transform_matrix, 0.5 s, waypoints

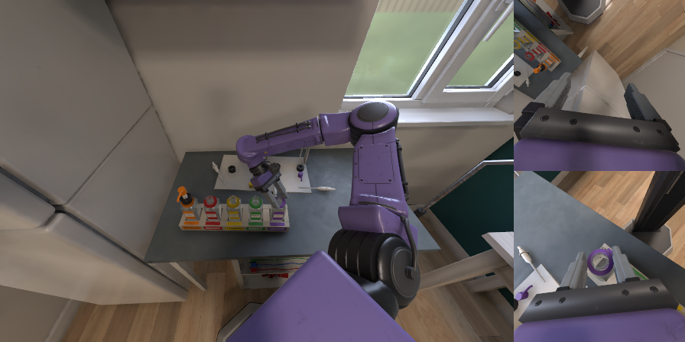R 337 -325 146, -67 -14 -73, -20 98 -1, 45. L 379 250 533, 0 0 -100, 0 100 0, 94. Base. Head -38 46. Camera 114 -49 652, 55 -43 -72, -61 -79 0
right matrix: -0.719 -0.198 -0.666 0.337 -0.141 0.980 -0.139 -0.325 0.680 -0.006 -0.733 0.146; gripper: 0.045
left matrix: -1.000 0.000 0.001 0.379 0.000 1.000 0.001 0.250 -0.001 0.001 -1.000 0.533; gripper: 0.094
base: 0.000 0.000 0.000
head: -0.661 0.804

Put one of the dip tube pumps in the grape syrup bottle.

right matrix: -0.719 -0.215 -0.661 0.337 -0.166 0.977 -0.137 -0.325 0.674 0.012 -0.738 0.161; gripper: 0.056
left matrix: -1.000 0.000 0.001 0.379 0.000 1.000 0.001 0.250 -0.001 0.001 -1.000 0.534
